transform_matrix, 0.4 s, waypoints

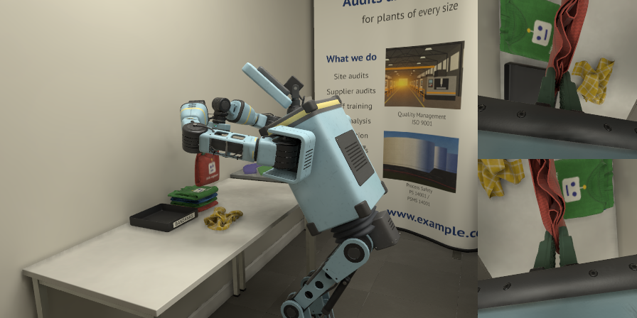R 558 -56 288, 12 17 -98, 99 -3 11, 7. L 563 53 287, 9 -18 -98, -99 5 -10, 8. Base. Camera -534 1587 616, 50 -85 -19, -87 -50 -4
right matrix: 0.010 0.993 0.116 0.558 0.985 -0.029 0.167 -0.056 0.169 0.113 -0.979 0.288; gripper: 0.007
left matrix: -0.067 -0.994 0.088 0.563 -0.983 0.050 -0.178 0.053 0.172 -0.098 -0.980 0.287; gripper: 0.008
base: 0.000 0.000 0.000

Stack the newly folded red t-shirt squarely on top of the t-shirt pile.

right matrix: 0.043 0.999 -0.014 0.667 0.983 -0.040 0.179 -0.058 0.178 -0.022 -0.984 0.172; gripper: 0.006
left matrix: -0.047 -0.997 -0.056 0.668 -0.983 0.056 -0.173 0.048 0.175 0.047 -0.983 0.168; gripper: 0.007
